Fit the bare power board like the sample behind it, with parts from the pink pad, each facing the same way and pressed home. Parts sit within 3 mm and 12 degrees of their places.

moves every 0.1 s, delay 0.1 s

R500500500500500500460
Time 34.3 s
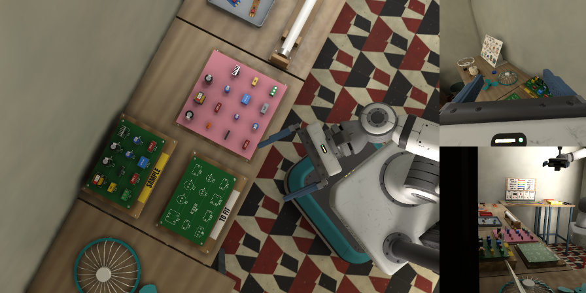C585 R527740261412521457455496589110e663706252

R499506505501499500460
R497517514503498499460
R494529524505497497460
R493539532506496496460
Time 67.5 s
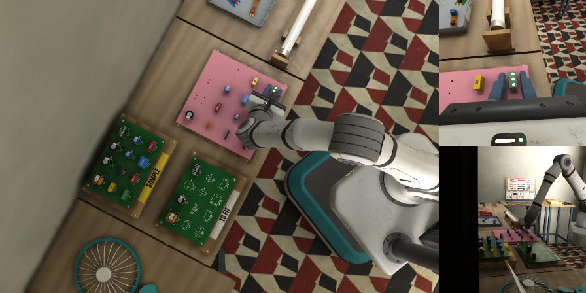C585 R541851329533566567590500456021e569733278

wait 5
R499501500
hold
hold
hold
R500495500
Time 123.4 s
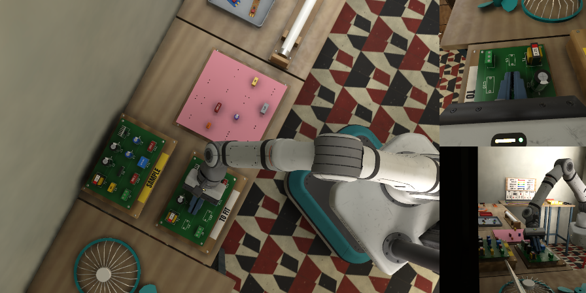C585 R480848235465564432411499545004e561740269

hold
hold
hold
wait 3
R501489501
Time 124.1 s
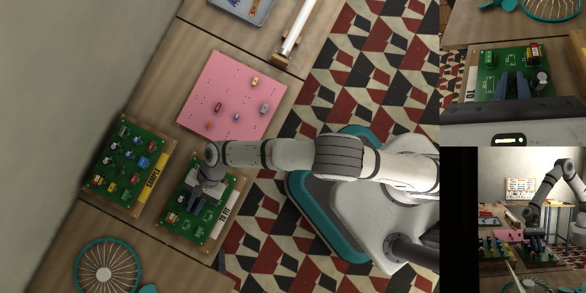C585 R480848235465564432411499545014e561740269

R502477504
R504468516
R507470530500500500515
R510481542
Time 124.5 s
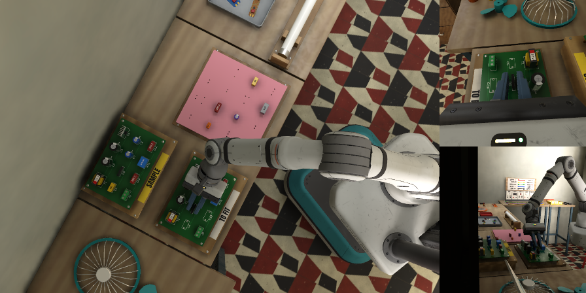C585 R481840238465564432411499545014e565735270

R512494549
R512503551
R512504552
R512505551
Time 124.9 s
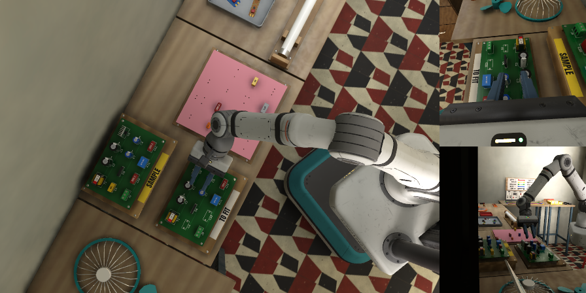C585 R485836257465564432411499545029e570733280

R512505552
R512505552
R513504552
R513505551
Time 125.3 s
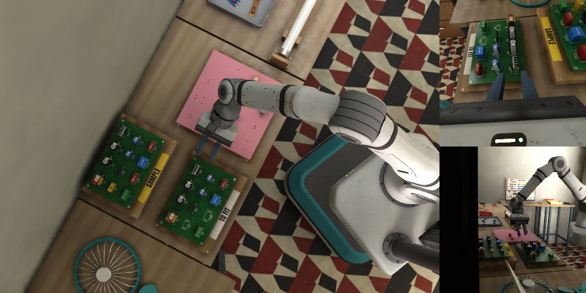C585 R488837275465564431411499545029e571735291

R512505551
R512505551
R512505550
R510508540
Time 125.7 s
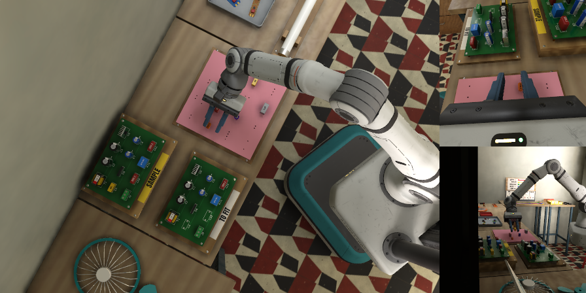C585 R494839299465564431411499545029e573740303

R507511528
R503509514
hold
hold
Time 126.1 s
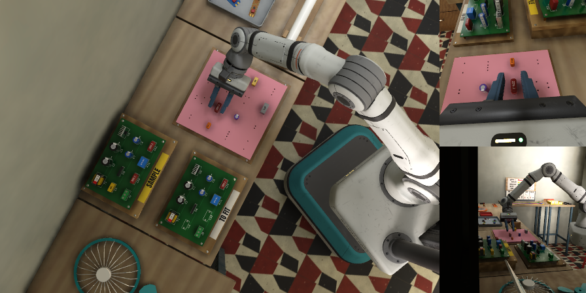C585 R496843312465564431411499545029e573744310

hold
hold
R500507500
R500515500
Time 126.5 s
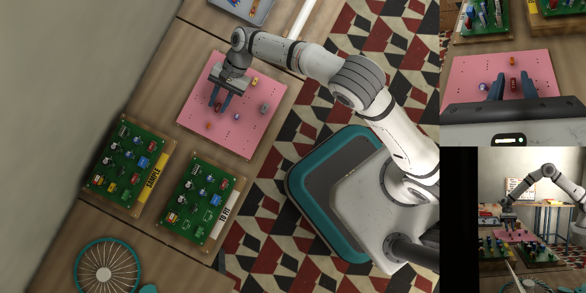C585 R496843312465564432411499545029e573745310

R500519500
R500516500
R501509499
hold
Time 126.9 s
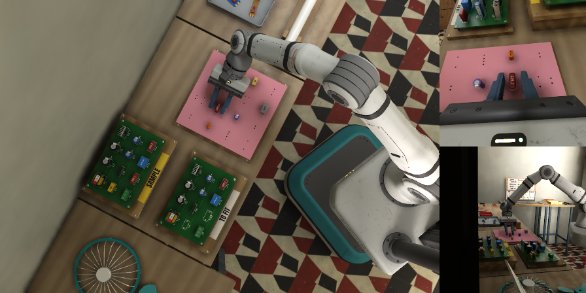C585 R496850312465564431411499545029e571748312

hold
R500499500500500500471
hold
hold
